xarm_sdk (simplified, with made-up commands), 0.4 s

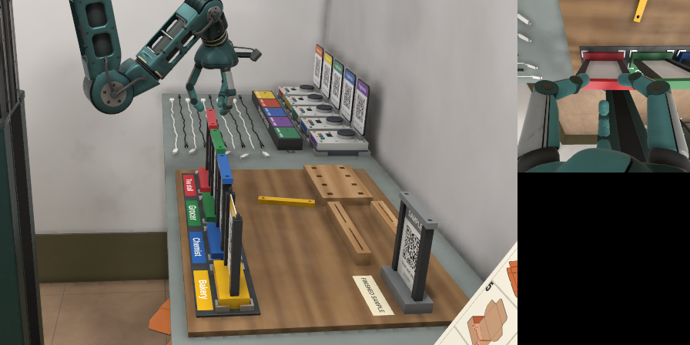R 355 131 218, 0 0 -100, -51 -86 0, 50, tips 0 -33 152, 29 17 152, -29 17 152. Base. Camera 202 -1348 633, 16 92 -36, 99 -16 5
arm.set_servo_cartesian([355.2, 130.8, 217.9, 179.9, -0.1, -30.9])
arm.set_gripper_position(288)
arm.move_thumb(0.0, -33.5, 152.4)
arm.move_index(28.8, 16.6, 152.4)
arm.move_middle(-28.8, 16.6, 152.1)
base.move(0.0, 0.0, 0.0)

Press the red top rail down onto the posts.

arm.set_servo_cartesian([355.4, 131.4, 209.3, 179.8, 0.1, -30.8])
arm.set_gripper_position(289)
arm.move_thumb(0.0, -33.3, 152.4)
arm.move_index(29.1, 16.5, 152.4)
arm.move_middle(-28.6, 17.2, 152.1)
